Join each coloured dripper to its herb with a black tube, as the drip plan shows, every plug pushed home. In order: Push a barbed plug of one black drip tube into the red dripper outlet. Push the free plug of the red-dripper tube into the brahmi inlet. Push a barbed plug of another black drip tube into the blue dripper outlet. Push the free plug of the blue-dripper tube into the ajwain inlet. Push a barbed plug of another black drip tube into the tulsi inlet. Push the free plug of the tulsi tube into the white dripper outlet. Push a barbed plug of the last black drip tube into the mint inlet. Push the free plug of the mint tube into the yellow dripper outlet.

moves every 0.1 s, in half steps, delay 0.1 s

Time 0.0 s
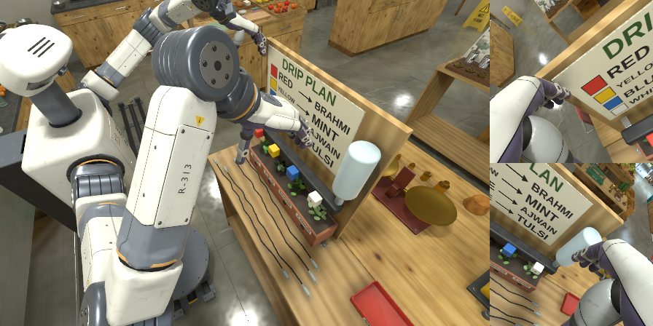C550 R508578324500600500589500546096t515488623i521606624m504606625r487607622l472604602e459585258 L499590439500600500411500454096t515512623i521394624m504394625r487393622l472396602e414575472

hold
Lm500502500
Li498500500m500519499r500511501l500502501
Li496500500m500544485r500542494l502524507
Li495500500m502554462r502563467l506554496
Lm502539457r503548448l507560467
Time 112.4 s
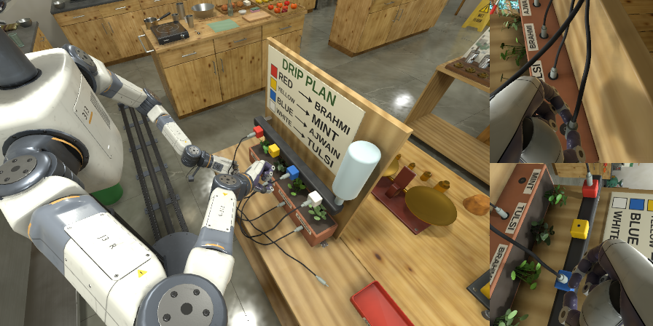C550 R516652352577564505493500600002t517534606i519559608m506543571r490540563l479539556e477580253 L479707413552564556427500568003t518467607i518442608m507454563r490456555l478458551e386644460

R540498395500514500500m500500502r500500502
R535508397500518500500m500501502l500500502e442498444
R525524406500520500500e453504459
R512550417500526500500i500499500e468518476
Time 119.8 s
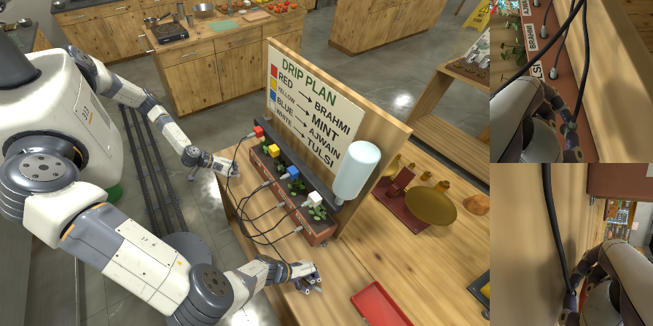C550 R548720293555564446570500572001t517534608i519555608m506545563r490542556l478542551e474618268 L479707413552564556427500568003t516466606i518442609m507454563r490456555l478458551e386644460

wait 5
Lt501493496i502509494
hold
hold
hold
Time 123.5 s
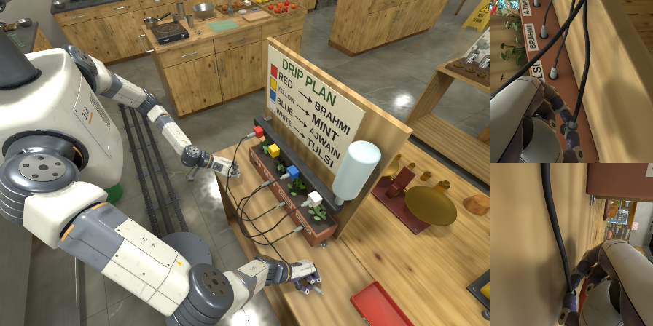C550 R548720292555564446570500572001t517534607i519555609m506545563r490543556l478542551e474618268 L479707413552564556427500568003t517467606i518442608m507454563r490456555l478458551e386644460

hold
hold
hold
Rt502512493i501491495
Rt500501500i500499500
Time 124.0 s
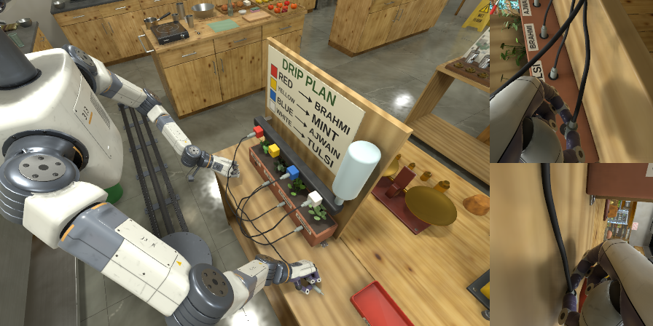C550 R548720292555564446570500572001t517534607i519555609m506545563r490543556l478542551e474618268 L479707413552564556427500568003t518467606i518442608m507454563r490456555l478458551e386644460

Rt500498500i500502500
Rt500496500i500504500
Rt500492500i499511500m500499502r500499502l500499501
Rt500491501i499512499m500499506r500498504l500498504
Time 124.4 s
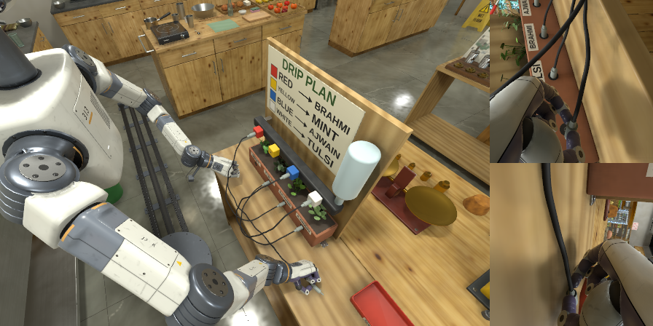C550 R548720292555564446570500572005t517531607i519558608m506545563r490543556l478542551e474618268 L479707413552564556427500568003t518467606i518442608m507454563r490456555l478458551e386644460

Rt500494499i499510499r500499503l501498506
R500500500t500497499i499502500m500500506r500499506l500500504
Rt501500499i500498500m500500506l500500502
Rt500503500r500500504l500500502
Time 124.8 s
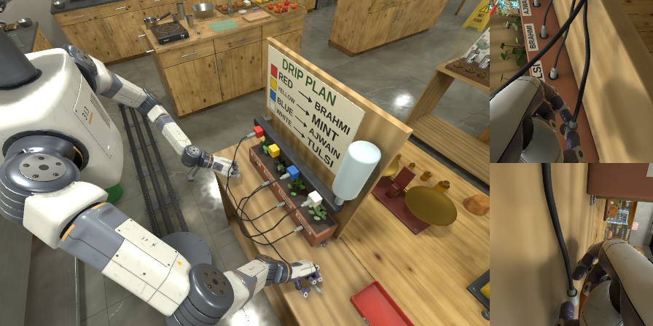C550 R548720293555564446570500572017t517524607i517568608m506544570r490541562l478540556e474619268 L479707413552564556427500568003t518467606i518442608m507454563r490456555l478458551e386644460

R504500496t500504500r500500502
R513498489m500500501r500500502
R515498485l501500501
R511498491
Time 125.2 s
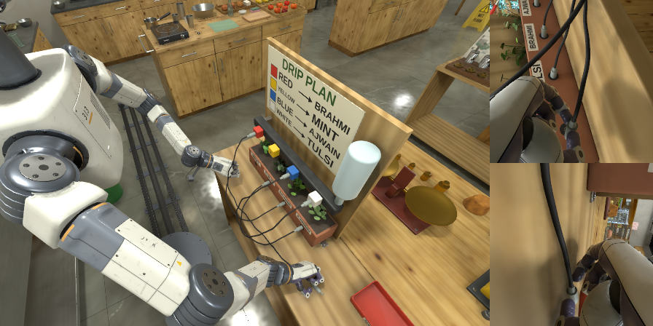C550 R550720291555564446570500571012t517528607i518566608m506544574r490541565l478540558e474619268 L479707413552564556427500568003t518467606i518442608m507454563r490456555l478458551e386644460

Rl500500501
R500500500l500499501
hold
Rt500504500i500495500
Rt500505500
R498502498i500495500
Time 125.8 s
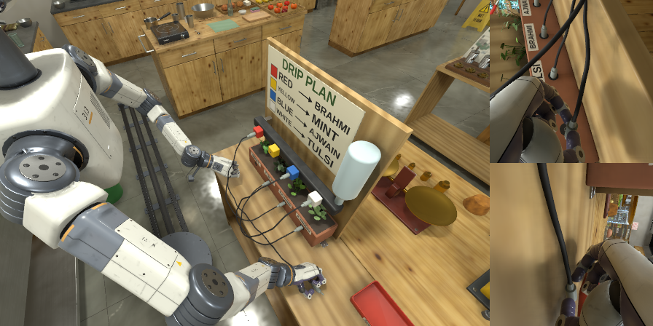C550 R551720290555564446570500572011t517529607i518565608m506544574r490541566l479539559e474618268 L479707413552564556427500568003t518467606i518442608m507454563r490456555l478458551e386644460

Ri500495500
Rt500501500i500495500
Rt500502500i500499500
Rt501503497i501495497m500500499
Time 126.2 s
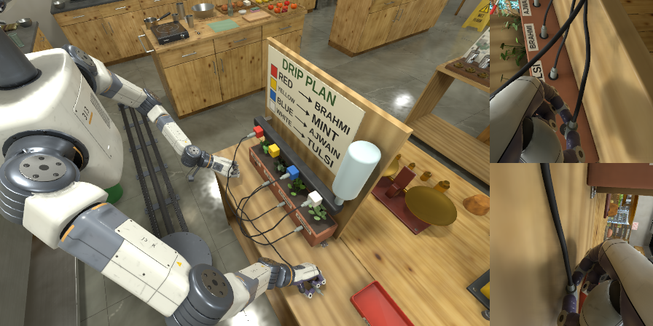C550 R550720290555564446570500572004t517533607i518559608m506544574r490541566l479539559e474619268 L479707413552564556427500568003t518467606i518442608m507454563r490456555l478458551e386644460

Rt501510494i502489493m500500497r500500497l501501498
Rt502515491i503484490
Rm500500497r500500497l501500497
Rt502517491i503483490m500500497r500500497l500500498
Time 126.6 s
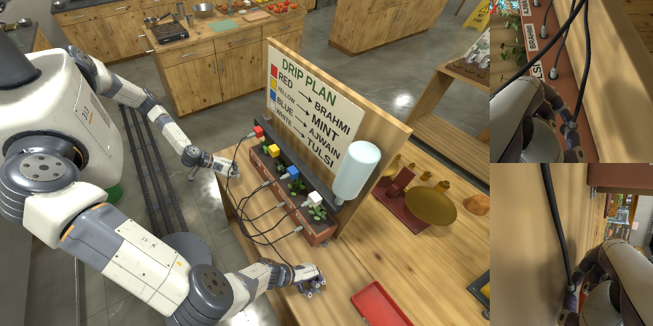C550 R550720290555564446570500572003t518534606i518558607m506544571r490541563l479540558e474619268 L479707413552564556427500568003t518467606i518442608m507454563r490456555l478458551e386644460

Rm500500497l500500498
Rm500500497r500500497l500500498
hold
Rm500500497r500501497l500501498
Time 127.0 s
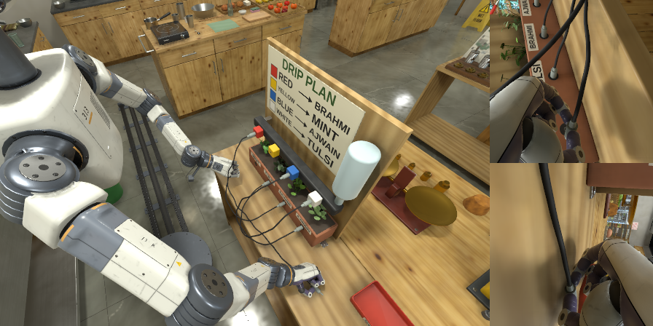C550 R550720290555564446570500572002t517534606i520558608m506544567r490540560l479540555e474619268 L479707413552564556427500568003t518467606i518442608m507454563r490456555l478458551e386644460

hold
Rm500500497r500501498l500501498
Rt502510495i501490494m500500499l500500499
Rt500501500i500499500m500500501r500499501l500499501
Rt500498500i500502500m500500502
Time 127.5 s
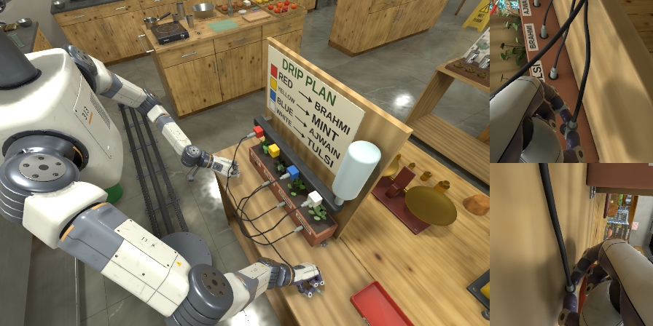C550 R550720290555564446570500572002t517534606i520558608m507544564r491541557l478541552e474619268 L479707413552564556427500568003t518467606i518442608m507454563r490456555l478458551e386644460

Rt500495502i500504500
R502502500t500493500i499509500m500500502r500500502l500500502
Ri499509500m500500505l501499502
Rt500499499i498507500m500500506r500500502l501499503
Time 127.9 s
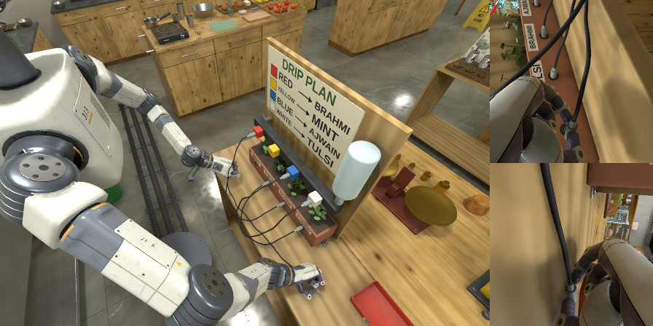C550 R550720290555564446570500572011t517528607i519564608m506544567r491540560l478540554e474619268 L479707413552564556427500568003t518467606i518442608m507454563r490456555l478458551e386644460

Ri498504500m500500505r500500502l501499503
Ri498501500m500500504l500500502
Ri500498500r500500502l500500502
Ri500497500
